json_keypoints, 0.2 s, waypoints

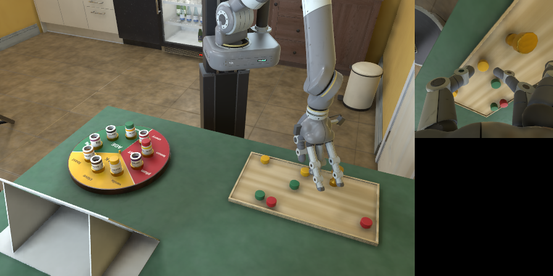R 619 114 62, 5 1 -100, 99 11 5, 41, tips 0 -33 175, 30 125 157, 0 31 178, -30 122 159. Base. Camera 1351 -338 769, -78 14 -60, 18 98 -1
{"arm": {"points": [613.1, 113.0, 181.4, 588.8, 110.5, 60.0, 649.5, 117.1, 63.1], "thumb": [0.0, -33.1, 175.5], "index": [30.3, 124.7, 156.8], "middle": [0.0, 31.3, 177.6], "ring": [-30.3, 122.1, 159.3]}, "base": [0.0, 0.0, 0.000]}

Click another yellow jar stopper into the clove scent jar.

{"arm": {"points": [613.2, 113.0, 175.3, 588.9, 110.6, 53.9, 649.6, 117.2, 57.0], "thumb": [0.0, -33.1, 175.0], "index": [30.3, 124.9, 156.6], "middle": [0.0, 30.6, 177.5], "ring": [-30.3, 125.3, 157.0]}, "base": [-0.1, 0.0, 0.000]}
